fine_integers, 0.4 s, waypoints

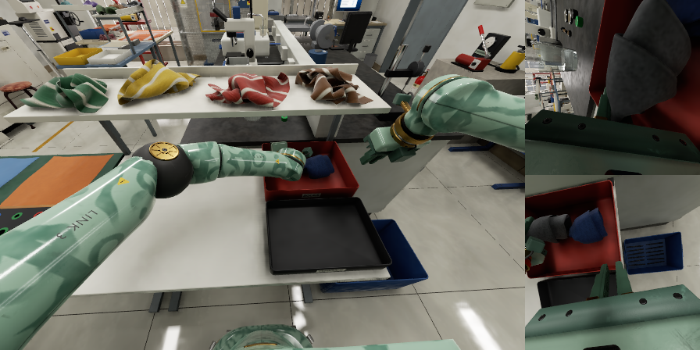R 511 -313 177, 37 4 -93, 9 -100 -1, 13. L 665 -72 62, 81 8 -57, -57 -6 -82, 7. Base. Head -3 48. Camera 173 -4 505, 67 -3 -74, -5 -100 0
51059,-31323,17687,-30600,-1327,-5850,1303,66476,-7233,6175,-17104,15470,-8006,696,0,0,0,-513,8362

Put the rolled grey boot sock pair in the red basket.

51051,-31321,17686,-30603,-1326,-5849,1303,65155,-7266,4129,-17659,15977,-7473,483,0,-21,2,-537,8376
